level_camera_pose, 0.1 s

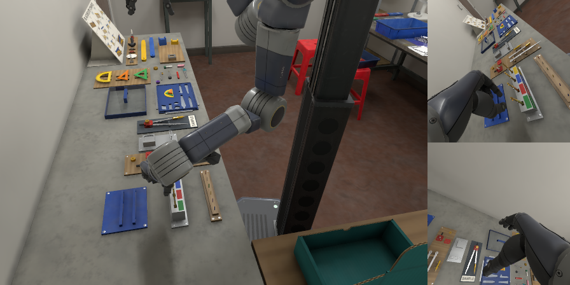R -181 231 906, 0 100 0, -100 0 7, 96, tips 15 -12 123, 21 106 124, 4 106 125, -13 107 122, -28 104 102. L -126 573 536, -10 99 5, 35 8 -93, 5, tips 15 -32 125, 16 -61 126, 7 -44 74, -10 -40 66, -21 -39 59. Base. Camera 700, 0 62 78, 100 0 0
R455558477500600500400500507096t500500500i500500500m500500500r500500500l500500500 L468643384490599505535508407005t500500500i500500500m500500500r500500500l500500500 B500500500

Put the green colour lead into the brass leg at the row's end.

L468640384490599505535508407005t500501500
